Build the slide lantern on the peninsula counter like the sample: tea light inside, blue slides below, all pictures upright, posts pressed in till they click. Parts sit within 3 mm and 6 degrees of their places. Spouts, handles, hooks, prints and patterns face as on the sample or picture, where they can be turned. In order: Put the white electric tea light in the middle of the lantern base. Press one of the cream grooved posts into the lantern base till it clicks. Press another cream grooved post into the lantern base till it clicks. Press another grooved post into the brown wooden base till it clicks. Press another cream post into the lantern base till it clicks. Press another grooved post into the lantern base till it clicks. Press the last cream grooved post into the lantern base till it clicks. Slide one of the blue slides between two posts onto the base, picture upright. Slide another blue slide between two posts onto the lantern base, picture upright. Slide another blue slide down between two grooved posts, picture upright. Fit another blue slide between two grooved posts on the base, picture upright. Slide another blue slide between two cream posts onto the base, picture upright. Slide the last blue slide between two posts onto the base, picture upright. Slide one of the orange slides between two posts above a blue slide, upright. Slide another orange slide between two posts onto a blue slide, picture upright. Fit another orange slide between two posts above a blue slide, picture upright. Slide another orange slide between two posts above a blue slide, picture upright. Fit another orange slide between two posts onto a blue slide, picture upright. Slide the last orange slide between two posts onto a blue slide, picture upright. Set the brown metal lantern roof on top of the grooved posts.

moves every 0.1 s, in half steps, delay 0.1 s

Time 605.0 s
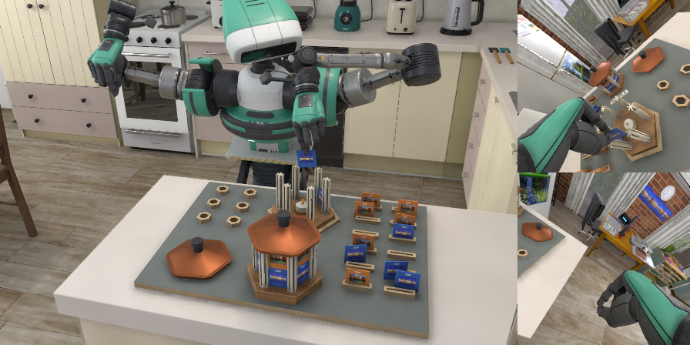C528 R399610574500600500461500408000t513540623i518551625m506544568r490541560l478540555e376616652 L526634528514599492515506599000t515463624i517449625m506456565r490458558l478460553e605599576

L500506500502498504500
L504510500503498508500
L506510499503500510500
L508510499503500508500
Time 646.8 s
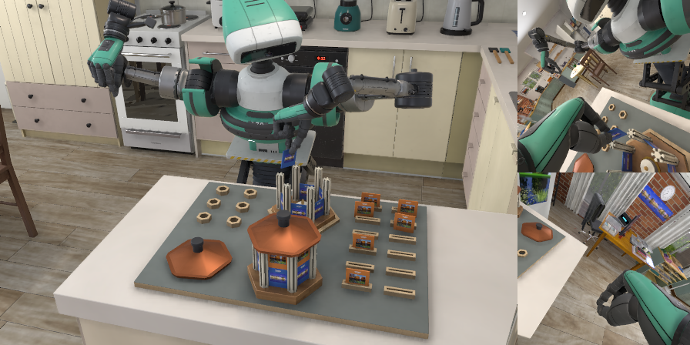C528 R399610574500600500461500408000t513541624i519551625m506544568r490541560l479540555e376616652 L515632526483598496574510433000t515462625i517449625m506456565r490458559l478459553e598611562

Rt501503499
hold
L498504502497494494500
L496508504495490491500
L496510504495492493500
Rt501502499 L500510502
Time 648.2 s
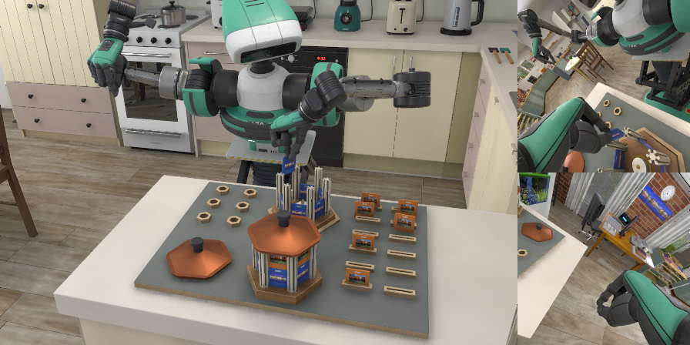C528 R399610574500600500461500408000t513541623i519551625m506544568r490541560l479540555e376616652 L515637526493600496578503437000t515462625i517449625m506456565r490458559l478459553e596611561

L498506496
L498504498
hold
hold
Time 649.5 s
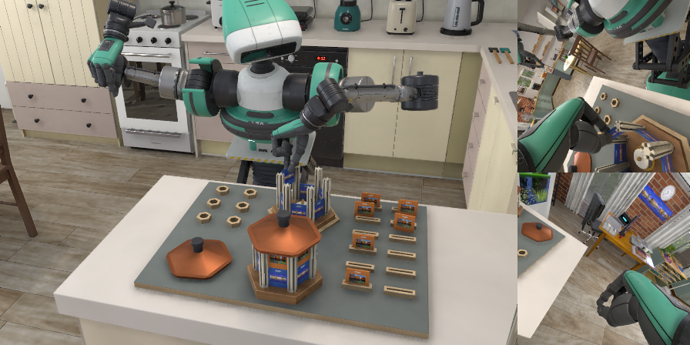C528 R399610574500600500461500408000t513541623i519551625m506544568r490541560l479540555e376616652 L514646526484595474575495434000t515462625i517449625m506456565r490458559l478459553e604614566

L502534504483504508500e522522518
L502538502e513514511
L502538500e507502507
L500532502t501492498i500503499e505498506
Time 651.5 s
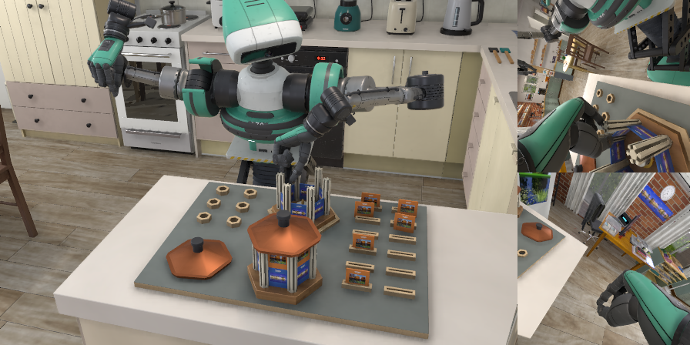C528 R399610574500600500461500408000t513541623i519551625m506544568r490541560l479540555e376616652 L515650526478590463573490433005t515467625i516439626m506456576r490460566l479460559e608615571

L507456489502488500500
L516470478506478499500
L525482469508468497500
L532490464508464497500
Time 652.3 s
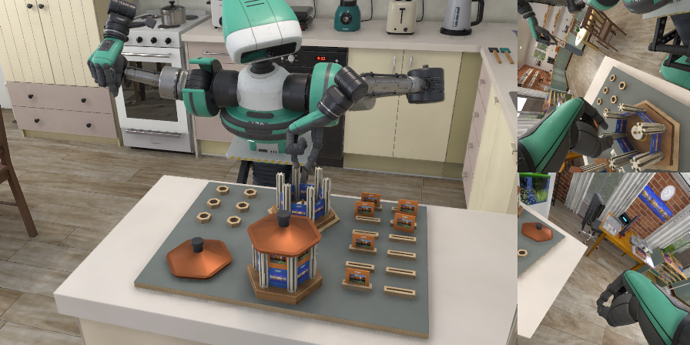C528 R399610574500600500461500408000t513541623i519551625m506544568r490541560l479540555e376616652 L525639516492593465593495463005t515467625i516439626m506456575r490460566l478461559e610613574

L543502471508462501500
L545504471508462501500
L547504472508462501500
L547506474508462503500
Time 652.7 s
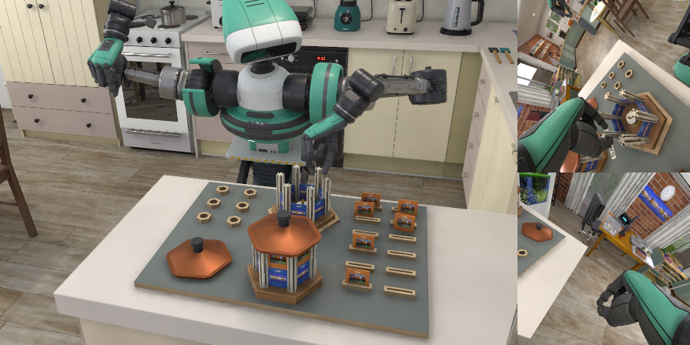C528 R399610574500600500461500408000t513541623i519551625m506544568r490541560l479540555e376616652 L533640511498595469599497486005t515467625i516439626m506456575r490460566l478461559e612615576

L547506474508462503500
L548508476508462503500
L548506476508462503500
L548506478507462505500
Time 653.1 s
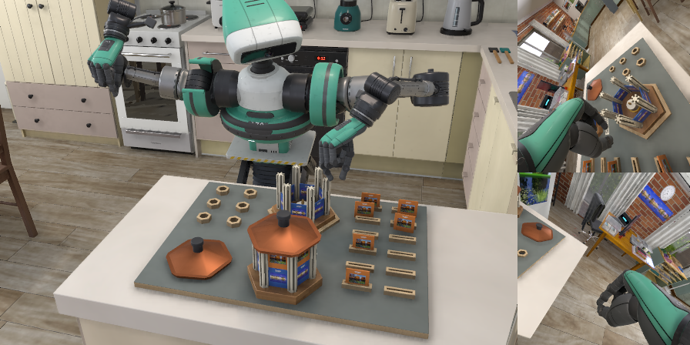C528 R399610574500600500461500408000t513541623i519551625m506544568r490541560l479540555e376616652 L543641506503597476599500512005t515467625i516439626m506456575r490460566l478461559e615618580

L550508480507462505500
L550508482505462506500
L552508482505462506500
L551510484505462506500
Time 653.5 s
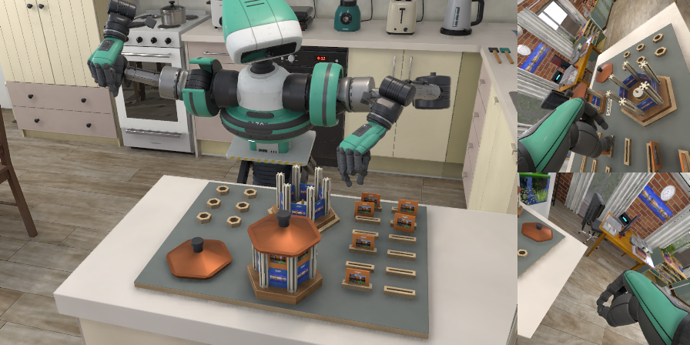C528 R399610574500600500461500408000t513541623i519551625m506544568r490541560l479540555e376616652 L553643502505598482592503538005t515467625i516439626m506456575r490460566l478461559e618621583

L551510486505462507500
L551510488505462507500
L553512488505462507500
L553514490503462508500
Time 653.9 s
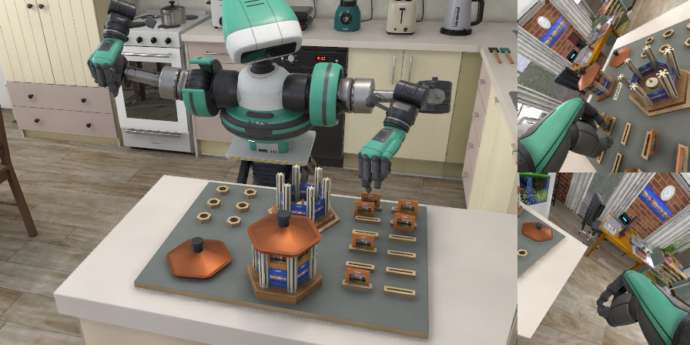C528 R399610574500600500461500408000t513541623i519551625m506544568r490541560l479540555e376616652 L563645499503599487579506562005t515467625i516439626m506456575r490460566l478461559e621626587

L551516492503462508500
L552516496503462508500
L550520498503462508500
L546526501501462508500e511528529
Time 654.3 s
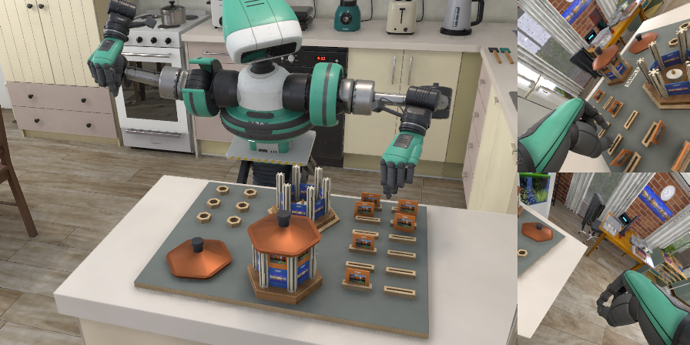C528 R399610574500600500461500408000t513541623i519551625m506544568r490541560l479540555e376616652 L574648498500599490559508580005t515467625i516439626m506456575r490460566l478461559e623632592

L538532502501466508500e509524529
L529534503501470506500
L514532502500478504500
L504526502
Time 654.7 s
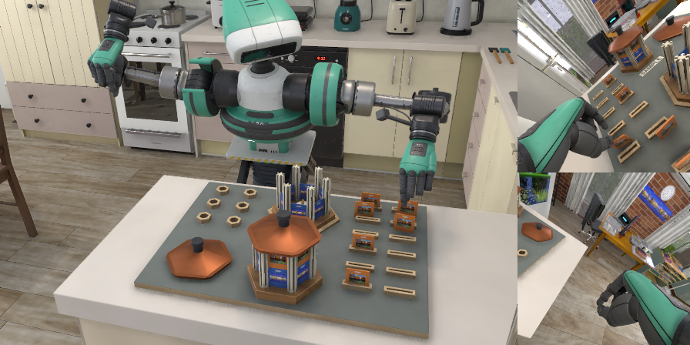C528 R399610574500600500461500408000t513541623i519551625m506544568r490541560l479540555e376617652 L582655498497599490535510593005t515467625i516439626m506456575r490460566l478461559e624638598

L500520502
hold
L500502500500500500500
L500500500
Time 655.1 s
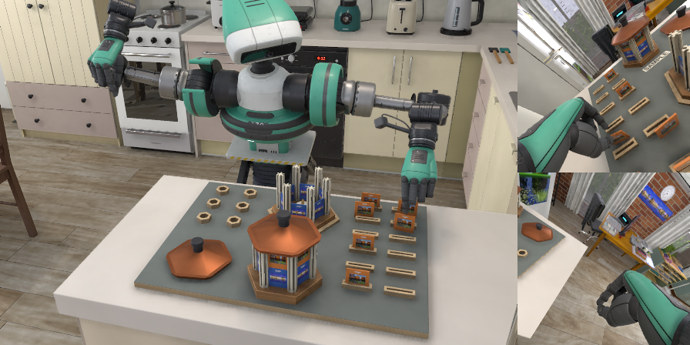C528 R399610574500600500461500408000t513541623i519551625m506544568r490541560l479540555e376616652 L582658498497599490533510594005t515467625i516439626m506456575r490460566l478461559e625639599

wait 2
L500512500
L500524500t500496500i500503500
L500530500t500494500i501505500
L500524500t500494500i501505500
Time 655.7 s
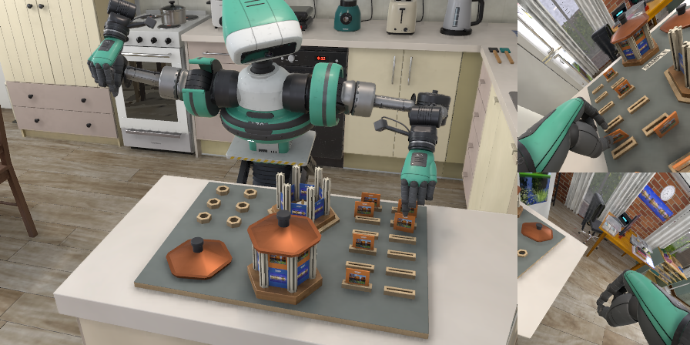C528 R399610574500600500461500408000t513541623i519551625m506544568r490541560l479540555e376616652 L582661498497599490533510594004t515466625i516440626m506456575r490460566l478461559e625639599

L500514500t500494500i501506500
L500504500t499495500i500505500
Lt500497499i500503499
Lt501493497i501506497m500500498r500499498l501500499
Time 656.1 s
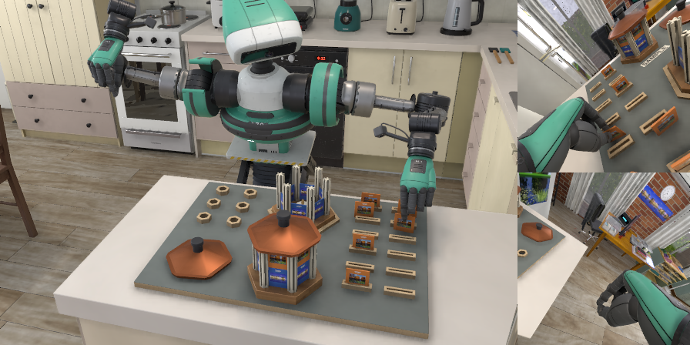C528 R399610574500600500461500408000t513541623i519551625m506544568r490541560l479540555e376616652 L582664498497599490533510594000t515460625i516445626m506456575r490460566l478461559e625640600

Lt501492497i501507497m500500497r500500497l501500497
Li501504498m500500497
Lt501491497i501502498m500500497r500500497l501500497
L498490500500502498500m500500497r500500497
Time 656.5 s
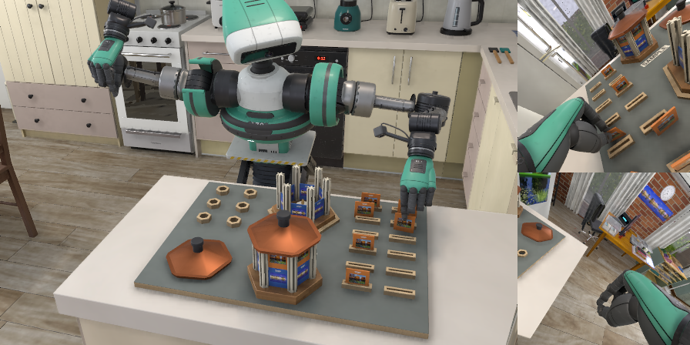C528 R399610574500600500461500408000t513541623i519551625m506544568r490541560l479540555e376616652 L582664498497599490533510594000t515461625i517448626m506456572r490460564l479461557e625640600

L494474503500506498500i501504497m500500497r500500497l500499498
L479454508498516498500
L460446519498528496500t500495499i500507498m500500497r500499498l500499498
L445444527497536494500
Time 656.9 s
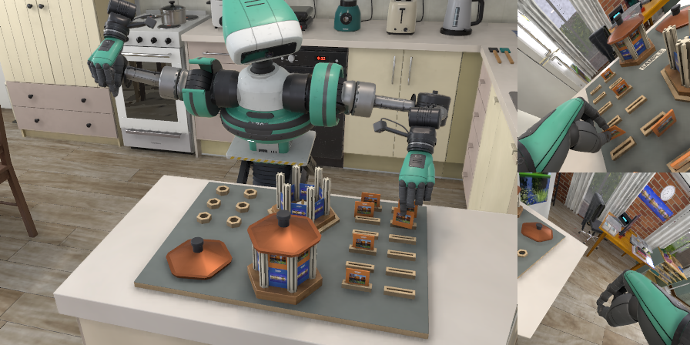C528 R399610574500600500461500408000t513541623i519551625m506544568r490541560l479540555e376616652 L581660499497599490537511592000t515459624i517445625m506456568r490460560l479460555e625639599

L435446532498538496500
L431450534498538496500t501494498m500500499r500499499l500499499
L429454534498538496500
L429454534498538496500
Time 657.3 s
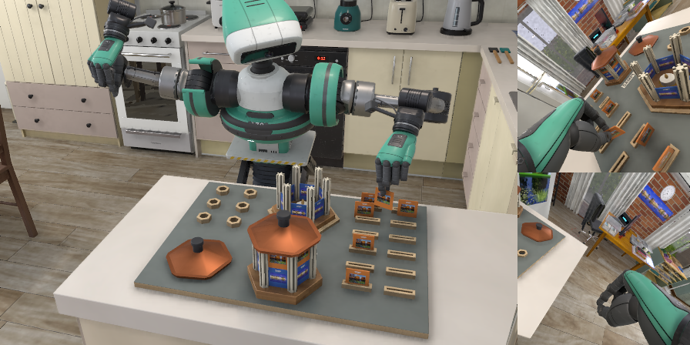C528 R399610574500600500461500408000t513541623i519551625m506544568r490541560l479540555e376616652 L568649505498599488560511579000t515459625i516445626m506456566r490459559l479459553e624636595

L429456534496538496500
L427456535496538496500
L428458537496538498500
L430460536496538498500
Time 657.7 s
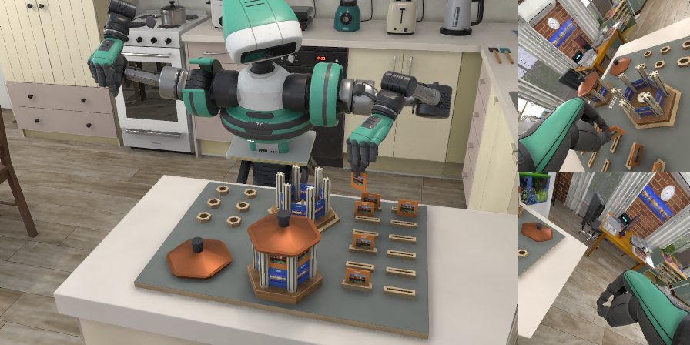C528 R399610574500600500461500408000t513541623i519551625m506544568r490541560l479540555e376616652 L552639512498599485581510558000t515459624i516445626m506456566r490459559l478459553e622628589

L430462536496538498500
L435466532496534498500
L447474526496528500500
L464490516498518500500
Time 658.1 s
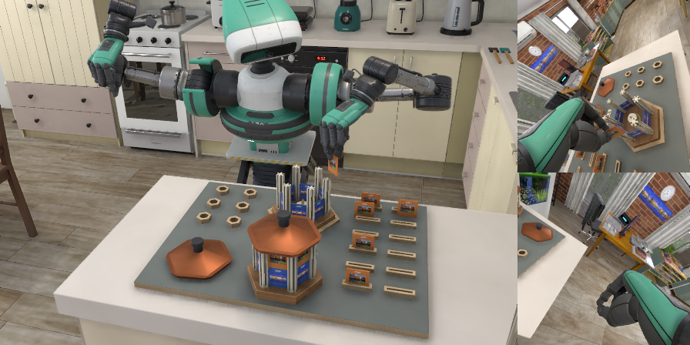C528 R399610574500600500461500408000t513541623i519551625m506544568r490541560l479540555e376616652 L540632518496599483592510538000t515459624i516445626m506456566r490459559l478459553e619622586

L483506508
L496514502
hold
hold
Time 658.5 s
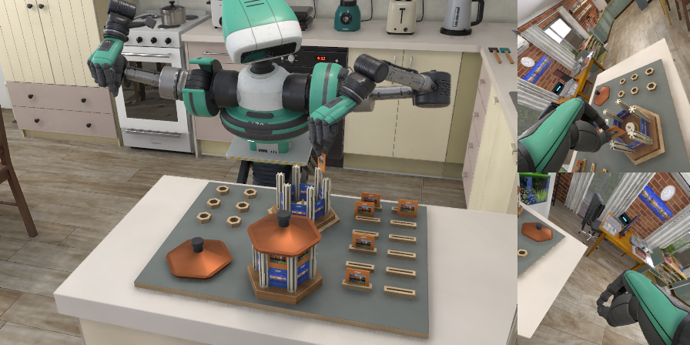C528 R399610574500600500461500408000t513541623i519551625m506544568r490541560l479540555e376616652 L535633521495598483595510530000t515459624i516445626m506456566r490459559l478459553e618620584

hold
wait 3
L502500502500498496500
L502502504501496492500
L500504504
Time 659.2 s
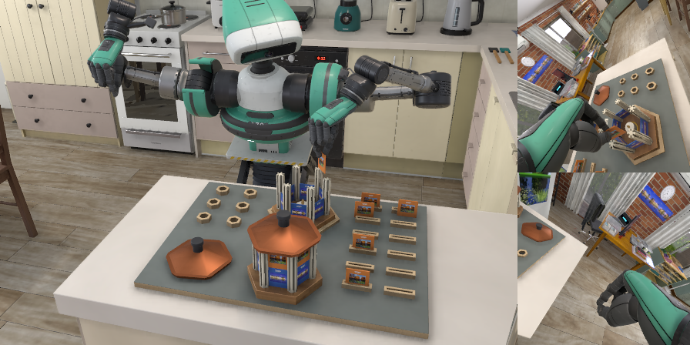C528 R399610574500600500461500408000t513541623i519551625m506544568r490541560l479540555e376616652 L535633521496598483595509531000t515459624i516445626m506456566r490459559l478459553e618620584

L500506502
L500508500
L502510502
L500508504
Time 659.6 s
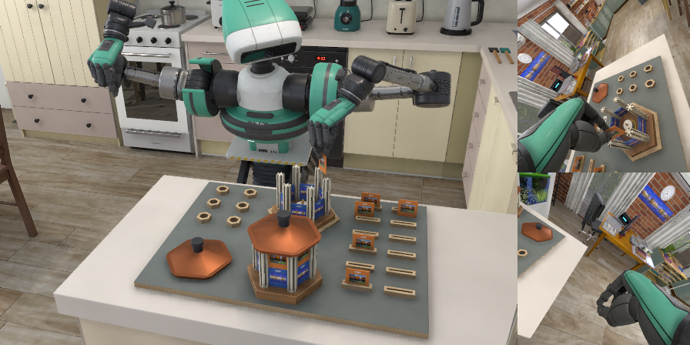C528 R399610574500600500461500408000t513541623i519551625m506544568r490541560l479540555e376616652 L535634521499599483594507532000t515459624i516445626m506456566r490459559l478459553e618619584

L498506504
L498506502504500500500
L500508498508500501500
L502508496508500503500
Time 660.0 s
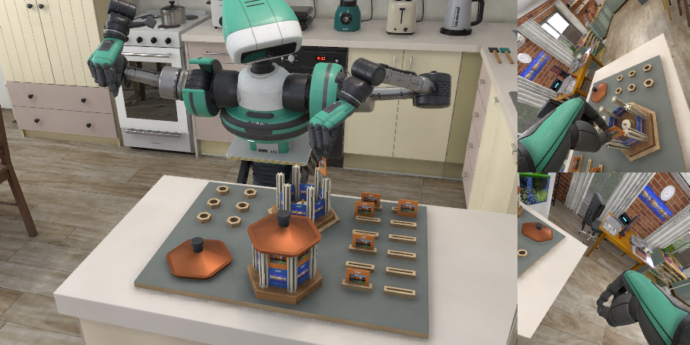C528 R399610574500600500461500408000t513541623i519551625m506544568r490541560l479540555e376616652 L535636522499599484594506532000t515459624i516445626m506456566r490459559l478459553e618620584

L503510494508500503500
L503510494
L501510494
L502508496
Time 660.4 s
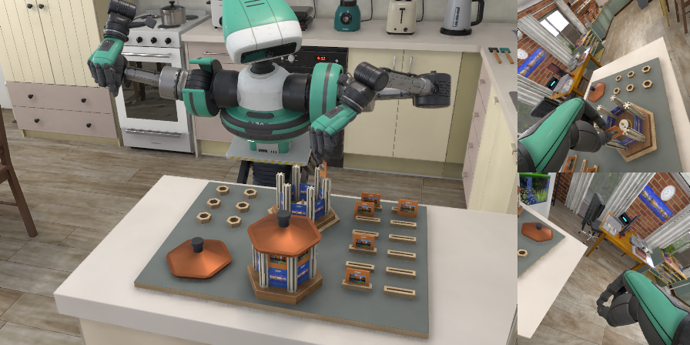C528 R399610574500600500461500408000t513541623i519551625m506544568r490541560l479540555e376616652 L536638520497599489594506532000t515459624i516445626m506456566r490459559l478459553e618620584

hold
L500500500
hold
hold
L500514500
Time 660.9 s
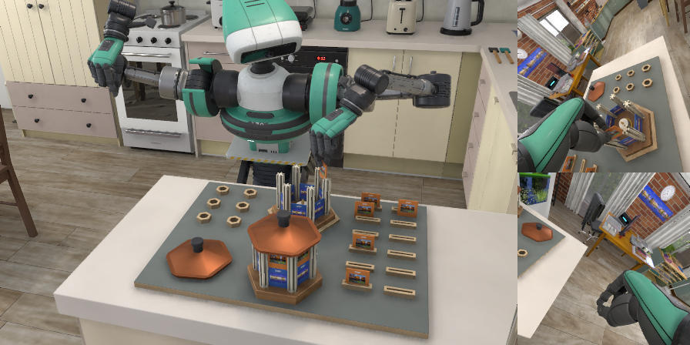C528 R399610574500600500461500408000t513541623i519551625m506544568r490541560l479540555e376616652 L536639520497599489594506532000t515459624i516445626m506456566r490459559l478459553e618620584

L500528500
L500536500
L500532500t501496498i501505498r500499500
L500524500t500499500i500502500r500499500
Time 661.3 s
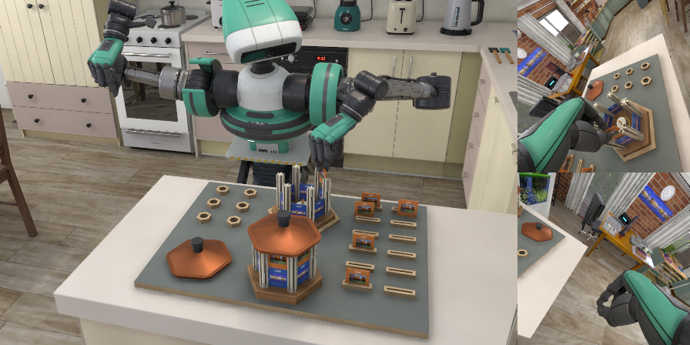C528 R399610574500600500461500408000t513541623i519551625m506544568r490541560l479540555e376616652 L536643520497599489594506532000t515459624i516445626m506456566r490459559l478459553e619622584

L500516502t500501500i500499500r500501500
L500508502t500501500i500499500r500501500
Lt500501500i500498500
Lt500502500i499497500
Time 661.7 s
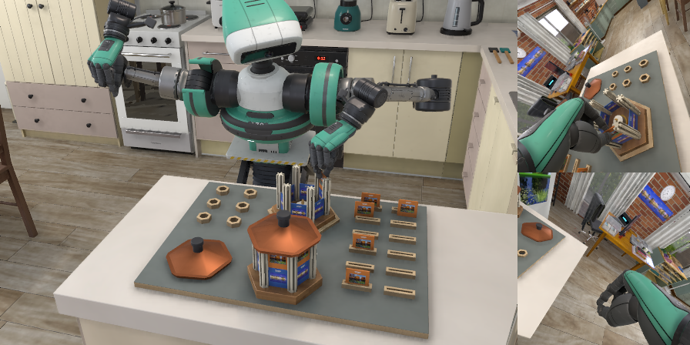C528 R399610574500600500461500408000t513541623i519551625m506544568r490541560l479540555e376616652 L536647520497599489594506532000t515461625i516444626m506456566r490459559l478459553e619623585

Lt500506500i499495500m500500501r500500501l500500501
Lm500501503r500500504
Li500498500m500502504r500501504l501503503
Lm500502504r500501504l501502504
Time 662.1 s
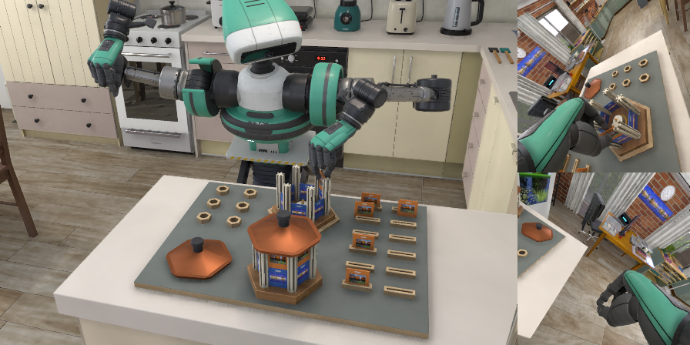C528 R399610574500600500461500408000t513541623i519551625m506544568r490541560l479540555e376616652 L536647520497599489594506532003t515466625i515440626m506457568r490459561l478459554e619623585

L500490500i500499500m500501503r500500504l500501502
L500472500m500500502r500500502l500500502
L506464499502498500500m500499502r500500502l500500502
L516472498502492500500
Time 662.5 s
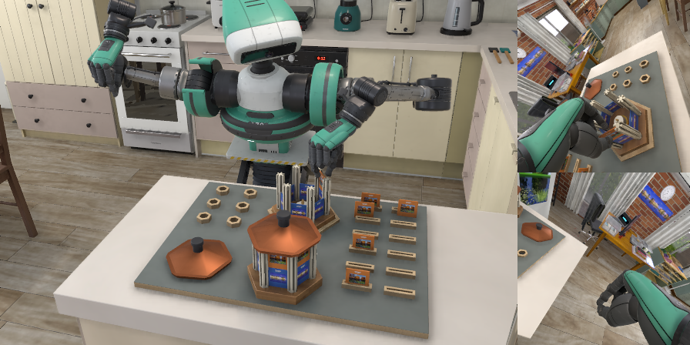C528 R399610574500600500461500408000t513541623i519551625m506544568r490541560l479540555e376616652 L536645520497599489594506532003t515467625i516439626m506458571r490460565l479461557e619622585

L532488496502484500500m500499502l500500502
Ri500497499 L550502494500474502500
L562510493500468502500
L566514492502464502500
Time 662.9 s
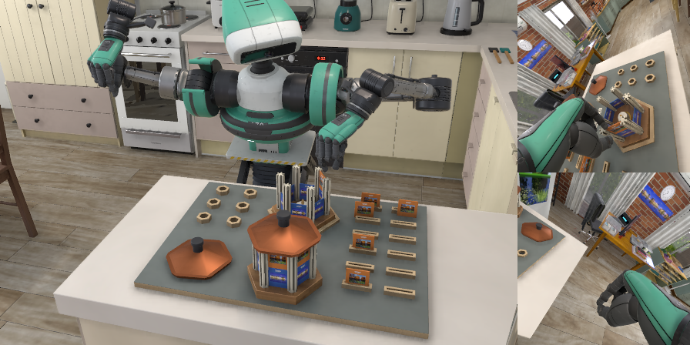C528 R399610574500600500461500408000t513541623i519551625m506544568r490541560l479540555e376616652 L541642519498599490590506542004t515467625i516439626m507457573r490460566l479461559e620625587

L566516492502462502500
L566516492502462504500e514542537
L566518492500462502500e510538537
L568518494500462502500e509534539
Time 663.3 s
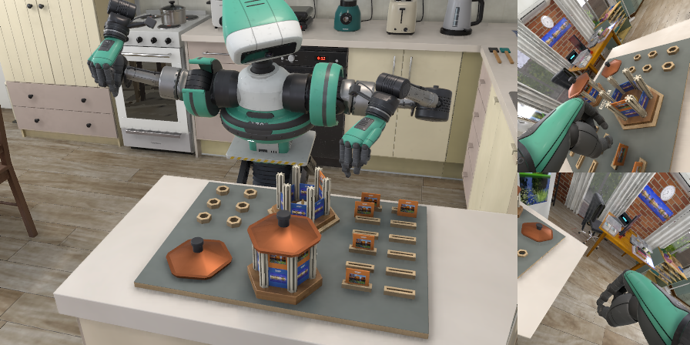C528 R399610574500600500461500408000t513541623i519551625m506544568r490541560l479540555e376616652 L556645517497600491574508567004t515467625i516439626m506457574r490460566l478461559e624636596

L568520494500464502500
L566518492500464502500
L566520492500464502500
L566520492500462502500
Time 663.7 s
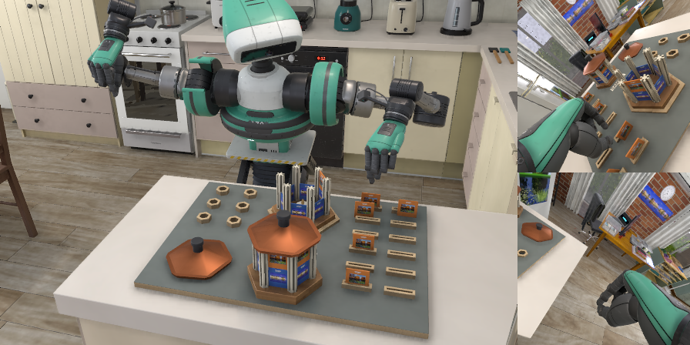C528 R399610574500600500461500408000t513541623i519551625m506544568r490541560l479540555e376616652 L568649516498600491557509582004t515467625i516439626m506457574r490460566l478461559e625642602

L564522493500462502500
L564522493500462502500
L556522496500468502500e501514528
L546520497500474502500
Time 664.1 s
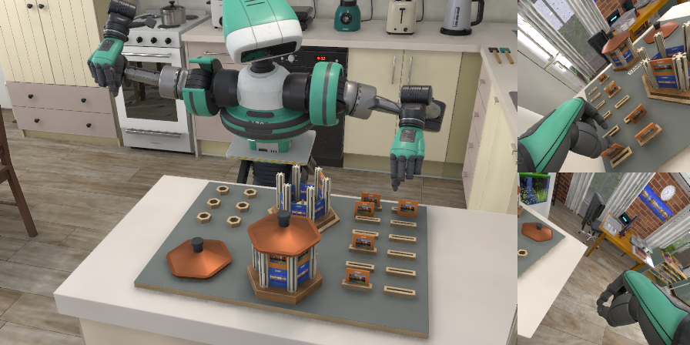C528 R399610574500600500461500408000t513541623i519551625m506544568r490541560l479540555e376616652 L581653515498599490533510594004t515467625i516439626m506457574r490460566l478461559e625648608

L530518497500484500500
L514518498
L504516500
hold
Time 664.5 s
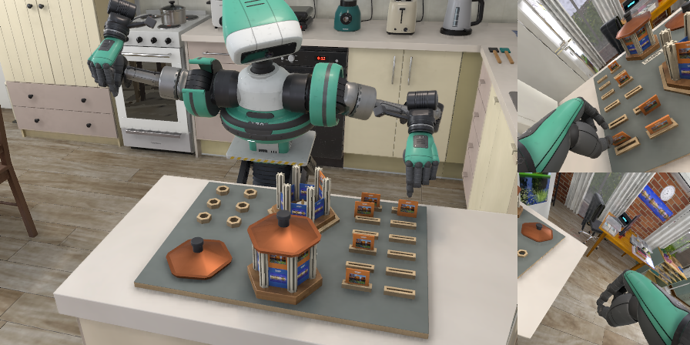C528 R399610574500600500461500408000t513541623i519551625m506544568r490541560l479540555e376616652 L588658514498599490521510597004t515467625i516439626m506457574r490460566l478461559e625650612

L498500500
hold
hold
L500500500
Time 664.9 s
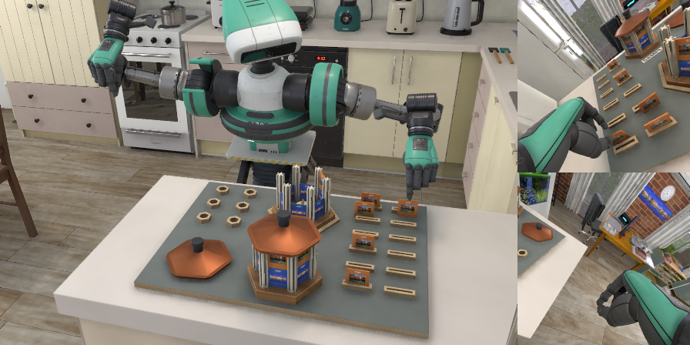C528 R399610574500600500461500408000t513541623i519551625m506544568r490541560l479540555e376616652 L588659514498599490521510597004t515467625i516439626m506457574r490460566l478461559e625650612

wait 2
L500512500
L502524500t500497500i500504500
L502530500498500500500t500494500i500506500
L500526500i500506500
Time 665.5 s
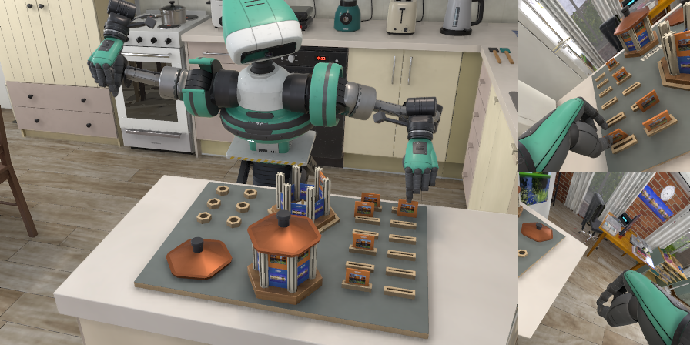C528 R399610574500600500461500408000t513541623i519551625m506544568r490541560l479540555e376616652 L588662514498599490521510597002t515465625i516441626m506457574r490460566l478461559e625651613

L500516500t500495500i501507500
Lt500495500i501506499
L500500500t501497499i501504499
Lt501493497i501507497m500500498r500499498l500500498
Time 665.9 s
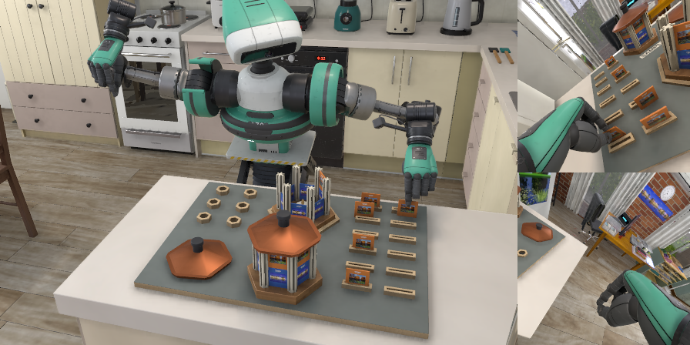C528 R399610574500600500461500408000t513541623i519551625m506544568r490541560l479540555e376616652 L588664514498599489521511597000t515461625i516446626m506457574r490460566l478461559e624652615

Lm500500497r500500497l501500497
Lt500492498i501508498m500500497
Lm500500497r500500497l501499497
L498486498
